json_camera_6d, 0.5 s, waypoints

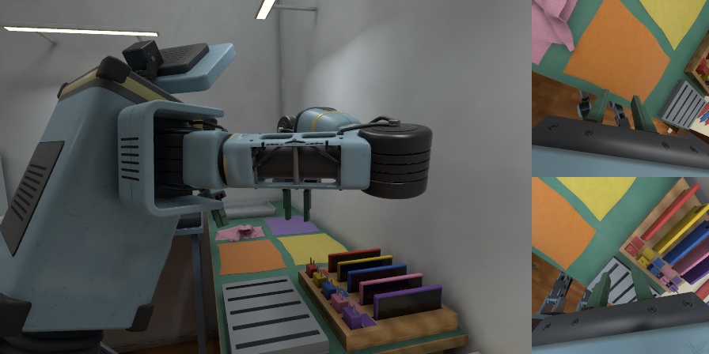R 78 95 727, 3 99 14, 92 3 -40, 37. L -142 149 952, 35 93 -10, 46 -26 -85, 39. Base. Camera 1176, -3 -99 -13
{"right": {"position": [0.078, 0.095, 0.727], "rotation": [0.395, -0.140, 0.908, 0.918, 0.025, -0.396], "gripper": 0.037}, "left": {"position": [-0.142, 0.149, 0.952], "rotation": [0.815, -0.255, 0.520, 0.459, -0.264, -0.848], "gripper": 0.039}, "base": [0.000, 0.000, 0.000]}

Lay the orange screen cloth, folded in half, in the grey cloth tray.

{"right": {"position": [0.078, 0.095, 0.727], "rotation": [0.395, -0.141, 0.908, 0.918, 0.026, -0.396], "gripper": 0.037}, "left": {"position": [-0.129, 0.153, 0.917], "rotation": [0.908, -0.360, 0.216, 0.248, 0.045, -0.968], "gripper": 0.039}, "base": [0.000, 0.000, 0.000]}
